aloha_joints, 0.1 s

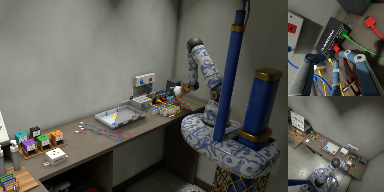R joints 8 45 -24 124 -44 -53 -155, 585 -163 868, 81 6 -59, -58 -8 -81, 19, tips 0 -18 146, 15 9 146, -15 9 146. Torso joints 531. Base. Camera -652 1164 1556, 70 -61 -36, -64 -77 5
[0.141, 0.779, -0.415, 2.159, -0.769, -0.920, -2.711, 0.14, 0.000, -0.018, 0.146, 0.015, 0.009, 0.146, -0.015, 0.009, 0.146, 0.531, 0.000, 0.000, 0.000]

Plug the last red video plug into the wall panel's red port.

[0.137, 0.747, -0.420, 2.167, -0.782, -0.892, -2.689, 0.14, 0.000, -0.017, 0.147, 0.015, 0.008, 0.147, -0.015, 0.009, 0.147, 0.532, 0.000, 0.000, 0.000]
